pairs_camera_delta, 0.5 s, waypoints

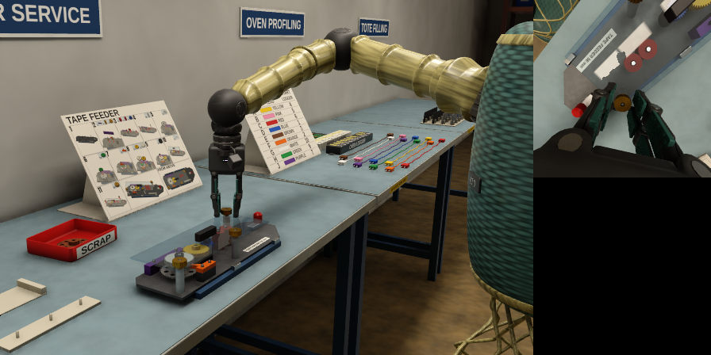R -93 69 1300, -2 97 25, -100 -2 -2, 30. Base. Camera 488, 2 -97 -25

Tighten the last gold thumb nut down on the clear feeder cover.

position x=+0 y=-1 z=+0 rotation rx=+1.0 ry=-56.1 rz=-14.7 grip=-1 | base forward=+0 left=+0 turn_left=+0.0
